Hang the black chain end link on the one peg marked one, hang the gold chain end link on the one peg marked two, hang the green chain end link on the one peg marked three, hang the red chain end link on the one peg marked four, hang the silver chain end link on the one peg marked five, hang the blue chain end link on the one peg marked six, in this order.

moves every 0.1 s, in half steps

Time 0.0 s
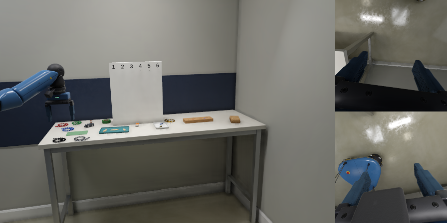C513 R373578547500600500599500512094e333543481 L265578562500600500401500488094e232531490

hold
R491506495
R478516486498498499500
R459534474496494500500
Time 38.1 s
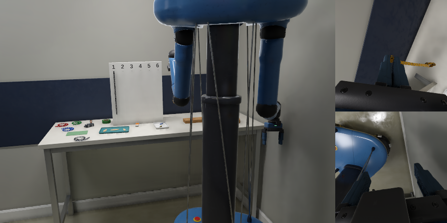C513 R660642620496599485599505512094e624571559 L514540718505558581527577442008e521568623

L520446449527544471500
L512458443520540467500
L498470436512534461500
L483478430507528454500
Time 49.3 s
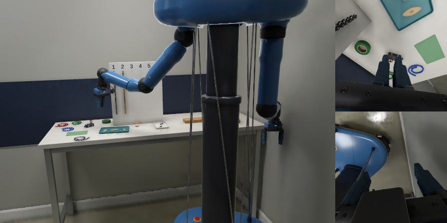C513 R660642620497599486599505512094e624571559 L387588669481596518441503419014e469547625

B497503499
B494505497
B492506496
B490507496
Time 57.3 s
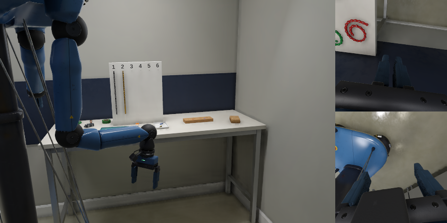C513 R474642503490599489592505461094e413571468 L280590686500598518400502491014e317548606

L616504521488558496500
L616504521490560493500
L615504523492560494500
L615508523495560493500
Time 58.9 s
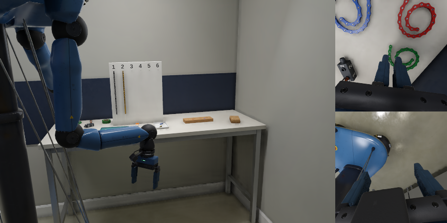C513 R474642503490599489592505461094e413571468 L333614696500600500450500587014e341544617

L489532487
L487538486
L491534491
L496526495
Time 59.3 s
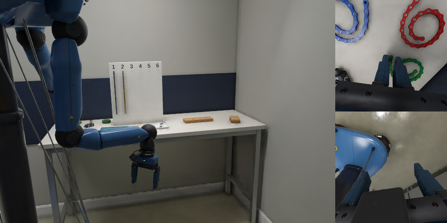C513 R474642503490599489592505461094e413571468 L331623693500600500450500586014e340545616

L498520499
L500514500
L500510500
L500506500
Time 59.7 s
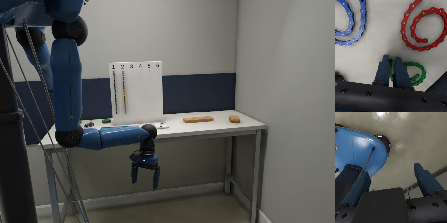C513 R474642503490599489592505461094e413571468 L330626693500600500450500586014e339544617

hold
hold
L500500500501500498487
hold
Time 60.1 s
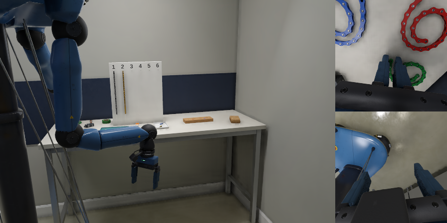C513 R474642503490599489592505461094e413571468 L330626693501600500450500586014e339544617

hold
hold
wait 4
L500498500
L500494500
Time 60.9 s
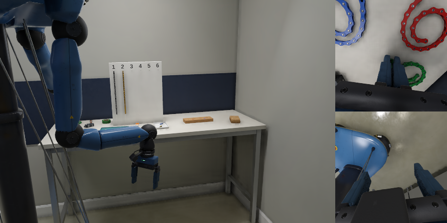C513 R474642503490599489592505461094e413571468 L330625693500600500450500586008e339544617

L498484499499502502500
L498472499500508504500
L494450503503528515500
L486430509507548526500
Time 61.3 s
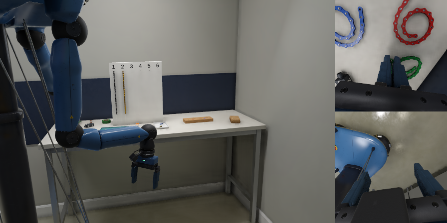C513 R474642503490599489592505461094e413571468 L330619693495600502459496591008e341547614

L484416509507560533500
L484406512508566540500
L483396516508568545500
L477390517510564546500
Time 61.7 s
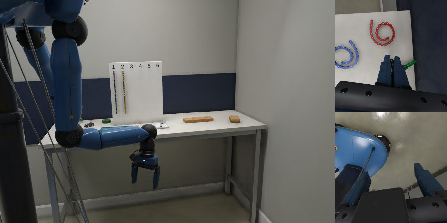C513 R474642503490599489592505461094e413571468 L325595697468593519516485598008e345553607

L475384516511560544500
L476380515509556543500
L481378510509550543500
L487378507510544541500
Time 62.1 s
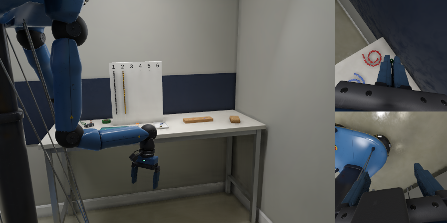C513 R474642503490599489592505461094e413571468 L321569699452577542557491582008e348556602

L502380501511540540500
L520382497512540538500
L543392491513538534500
L564404486513534532500
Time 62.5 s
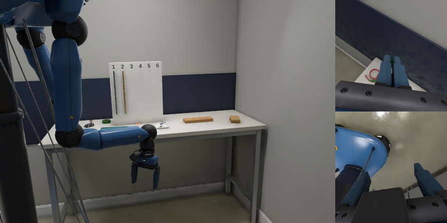C513 R474642503490599489592505461094e413571468 L327544698449559563579503561008e351559599

L583422481512530529500
L596440476513528527500
L605458469511526526500
L606470466510522524500
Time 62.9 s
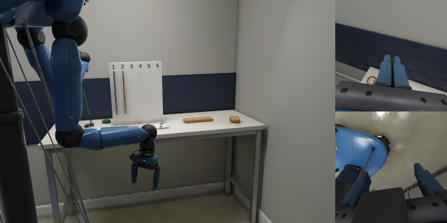C513 R474642503490599489592505461094e413571468 L349532692454543578588517544008e358562592

L605480461511520522500
L605486456513518523500
L604490453515516524500
L603494451516516525500
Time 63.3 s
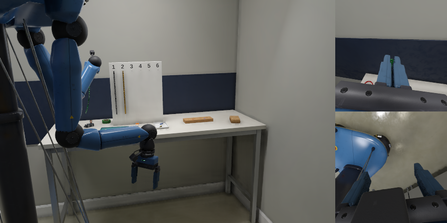C513 R474642503490599489592505461094e413571468 L373529682458526587589529534008e364565581

L604496449518516525500
L603494451521516525500
L607494453523518521500
L609494456523520517500
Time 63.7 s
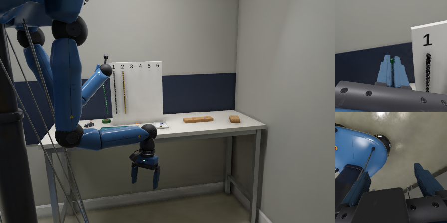C513 R474642503490599489592505461094e413571468 L397528670467505594587539528008e366568570

L613498467523520508500
L614500481519520499500
L615500500512518486500
L611502516504514475500
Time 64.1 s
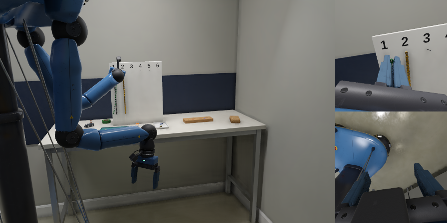C513 R474642503490599489592505461094e413571468 L422528667480494598592532521008e372566569

L598504529495508468500
L582504537488502462500
L564504534485498465500
L549504528485494469500
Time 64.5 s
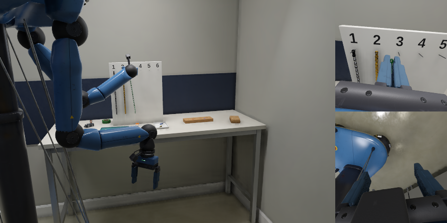C513 R474642503490599489592505461094e413571468 L439529675480507598598508519008e387558577

L532504521487494477500
L518504512490496485500
L506500506
hold
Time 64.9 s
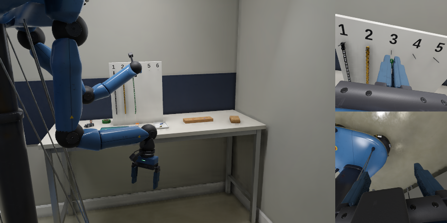C513 R474642503490599489592505461094e413571468 L443529677479514597598500521008e393553581

hold
L500500500
hold
hold
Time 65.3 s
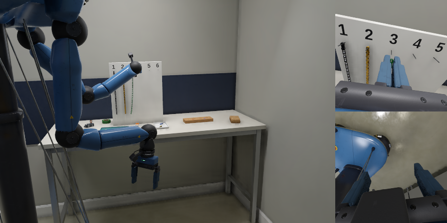C513 R474642503490599489592505461094e413571468 L443530677479514597598501521008e393553581

hold
hold
hold
hold
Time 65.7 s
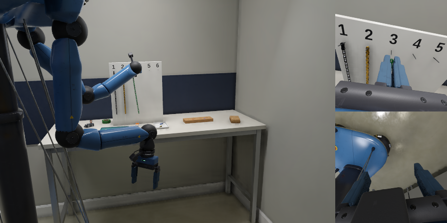C513 R474642503490599489592505461094e413571468 L443530677479514597598501521008e393553581

hold
hold
hold
hold
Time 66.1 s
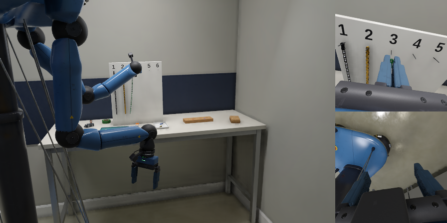C513 R474642503490599489592505461094e413571468 L443530677479514597598501521008e393553581

hold
hold
hold
hold
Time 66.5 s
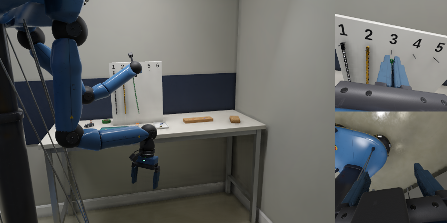C513 R474642503490599489592505461094e413571468 L443530677479514597598501521008e393553581

hold
L498500508
L496502516
L495502518
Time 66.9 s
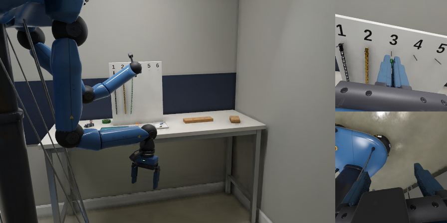C513 R474642503490599489592505461094e413571468 L442530680479514597598501521008e393553582

L496502516
L497502514
L496502512
L497500510
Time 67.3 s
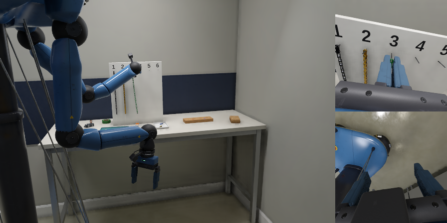C513 R474642503490599489592505461094e413571468 L442531683479514597598501521008e393552584

L498500508
L499500506
L498500504
L498500504
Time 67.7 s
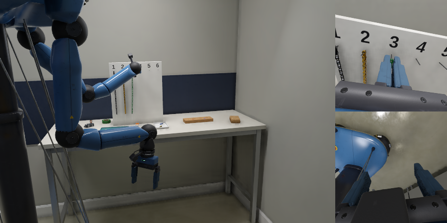C513 R474642503490599489592505461094e413571468 L441531684479514597598501521008e393552584

L497500505
L498500508
L498500508
L497500510
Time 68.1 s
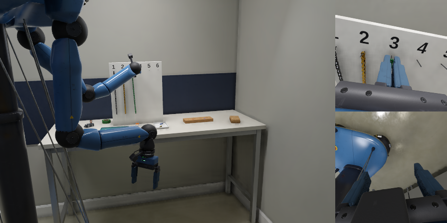C513 R474642503490599489592505461094e413571468 L441531686479514597598501521008e393552585

L496500512
L496500512
L498500508
L499500506
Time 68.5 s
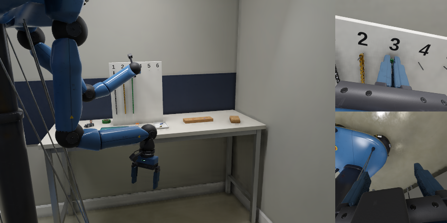C513 R474642503490599489592505461094e413571468 L440531688479514597598501521008e393551586

L500500504
hold
hold
hold
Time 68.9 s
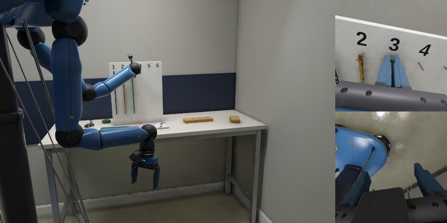C513 R474642503490599489592505461094e413571468 L440531689479514597598501521008e393551587

hold
L498498499
hold
hold
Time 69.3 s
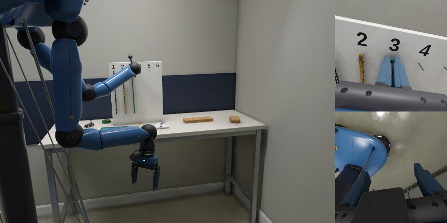C513 R474642503490599489592505461094e413571468 L440531688479514597598501521008e393551587

hold
hold
hold
hold
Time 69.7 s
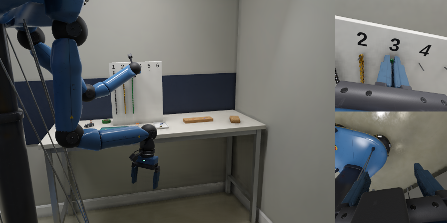C513 R474642503490599489592505461094e413571468 L440531688479514597598501521008e393551587

hold
hold
hold
L500498500500500500514
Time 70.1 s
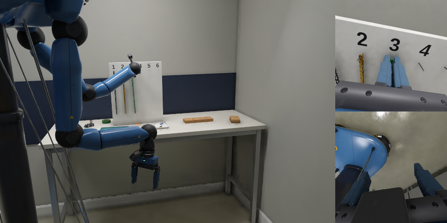C513 R474642503490599489592505461094e413571468 L440531688479514597598501521008e393551587

L500498500500500500512
hold
hold
hold
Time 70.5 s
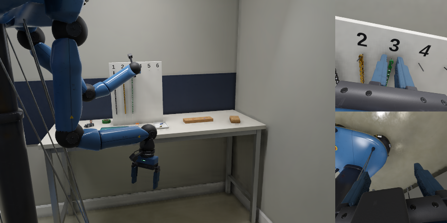C513 R474642503490599489592505461094e413571468 L440531689479514597598501521020e393551587

L500500496
L501498489
L504496480
L506496467500498500500
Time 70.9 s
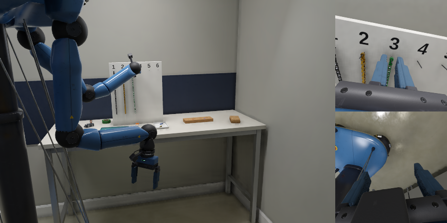C513 R474642503490599489592505461094e413571468 L441531685479514597598501522020e393551586

L498496456498490499500
L484498449496480500500
L462504448491462500500
L438508451489444499500
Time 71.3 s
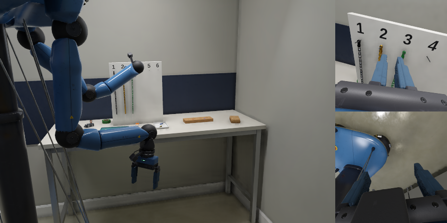C513 R474642503490599489592505461094e413571468 L435531674458519589591502542020e396551583

L417514451492436498500
L401520452494438499500
L393534463494450499500
L391548476492464498497
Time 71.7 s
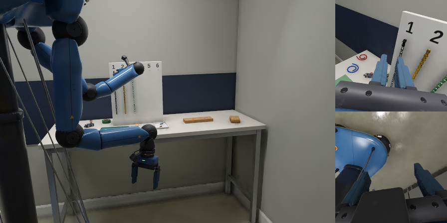C513 R474642503490599489592505461094e413571468 L414537665427523565567504574020e396550585

L394558491487480495497
L401566504484490492500
L404568515483496484500
L407568521482498479496
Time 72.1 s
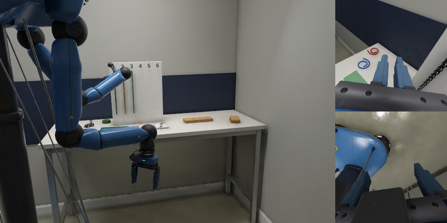C513 R474642503490599489592505461094e413571468 L394550666425535557563507578017e382558583

L406562527483494477500
L404556531484490475500
L403550533484484475500
L403546534484480475500
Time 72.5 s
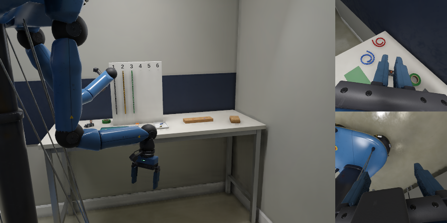C513 R474642503490599489592505461094e413571468 L370564674430557543556506583016e371561586

L401542533485476476500
L399540528487474477497
L397540523486474479500
L398540518486474479500
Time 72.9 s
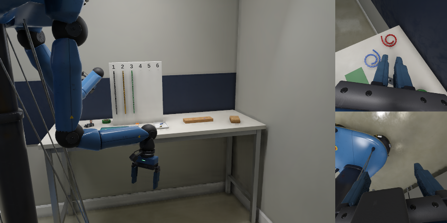C513 R474642503490599489592505461094e413571468 L348574680435573522540508591013e363559595

L399546512486474479500
L400550508488476480500
L405558504489478478500
L411564501491480475500
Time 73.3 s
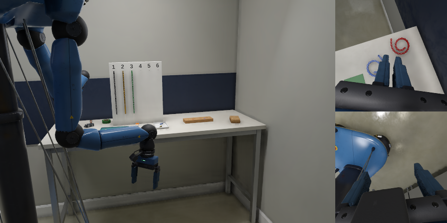C513 R474642503490599489592505461094e413571468 L328584681444583505525511596013e353557601

L419574500494484472500
L427582502499486468500
L439586504505488462500
L452588504508488459500
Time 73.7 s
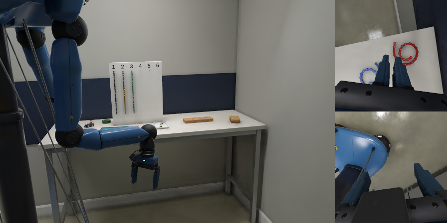C513 R474642503490599489592505461094e413571468 L310605682470595499515506599013e341555604

L471574503508490464500
L488550501508494472500
L497524501505496487500
L500506500502498496500
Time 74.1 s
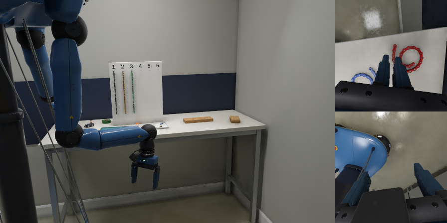C513 R474642503490599489592505461094e413571468 L308615682486599501511500599013e335555603

hold
hold
L500500500
hold
hold
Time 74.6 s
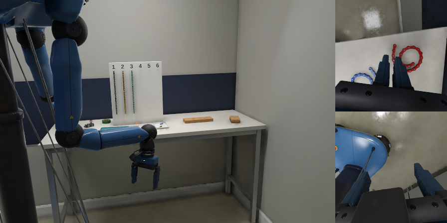C513 R474642503490599489592505461094e413571468 L308615682487599502511500599013e335555603

R499500502 L500502500
hold
R500498500
hold
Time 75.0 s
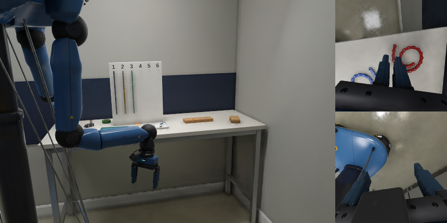C513 R474642503490599489592505461094e413571468 L308615682486599501511500599013e335555603

hold
L486512506500502500500
L472526510
L473530508
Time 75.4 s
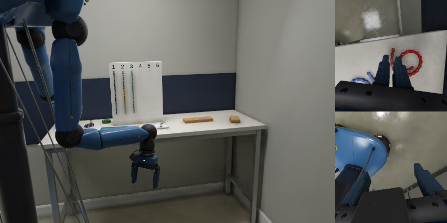C513 R474642503490599489592505461094e413571468 L305618683486599502512500599013e333553605

L481528506
L491522504
L497518501
L500514500
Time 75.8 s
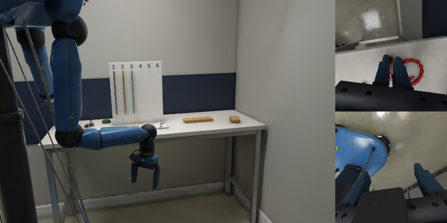C513 R474642503490599489592505461094e412571468 L302623684487599501512500599013e331551607

L500510500
L500506500
hold
hold
